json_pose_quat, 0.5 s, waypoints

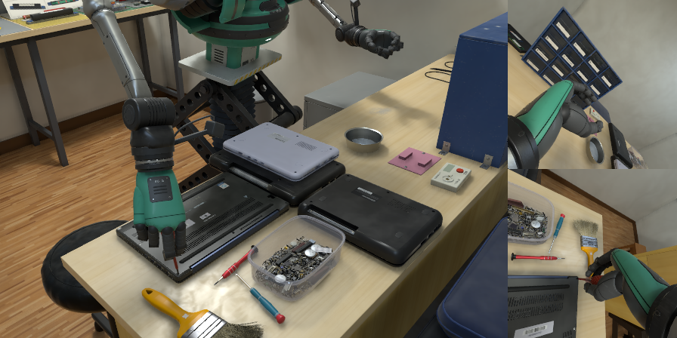R 320 -676 86, -20 8 -98, 74 -64 -21, 10, tips 16 33 124, 24 58 125, 6 56 125, -10 44 56, -22 42 50. L 363 212 207, 37 -93 -2, -93 -36 -3, 42, tips 15 -18 124, 23 -75 126, 6 -75 125, -10 -40 66, -21 -39 60. Base. Camera 765 -1092 584, -47 72 -51, 84 54 -2
{"right": {"position": [0.320, -0.676, 0.086], "rotation": [0.078, -0.901, -0.419, 0.077], "gripper": 0.010, "thumb": [0.016, 0.033, 0.124], "index": [0.024, 0.058, 0.125], "middle": [0.006, 0.056, 0.125], "ring": [-0.010, 0.044, 0.056], "little": [-0.022, 0.042, 0.050]}, "left": {"position": [0.363, 0.212, 0.207], "rotation": [0.385, 0.584, -0.412, 0.585], "gripper": 0.042, "thumb": [0.015, -0.018, 0.124], "index": [0.023, -0.075, 0.126], "middle": [0.006, -0.075, 0.125], "ring": [-0.010, -0.040, 0.066], "little": [-0.021, -0.039, 0.060]}, "base": [0.000, 0.000, 0.000]}

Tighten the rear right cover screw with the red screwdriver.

{"right": {"position": [0.319, -0.676, 0.088], "gripper": 0.001, "thumb": [0.017, 0.054, 0.116], "index": [0.022, 0.048, 0.122], "middle": [0.006, 0.049, 0.122], "little": [-0.021, 0.042, 0.050]}, "left": {"position": [0.363, 0.211, 0.207], "thumb": [0.015, -0.018, 0.125], "ring": [-0.010, -0.041, 0.066]}}
